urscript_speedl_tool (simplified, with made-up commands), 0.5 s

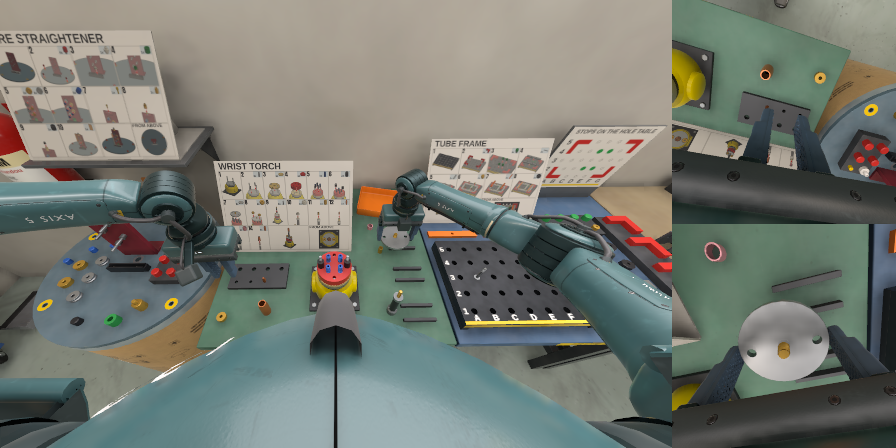R 188 559 440, 1 100 0, 100 -1 1, 91. L -237 424 239, 0 100 1, -100 0 -7, 24. Base. Head 0 49. Camera 646, 0 75 66, 100 0 0

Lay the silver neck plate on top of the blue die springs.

right: speedl(in_tool([-0.099, -0.145, -0.157, 0.00, 0.00, 0.00]), a=5)
right: rq_move(67)
left: speedl(in_tool([0.000, 0.000, 0.000, 0.00, 0.00, 0.00]), a=5)
left: rq_move(200)
set_base([0.000, 0.000, 0.000])
set_head([0.00, 0.00])
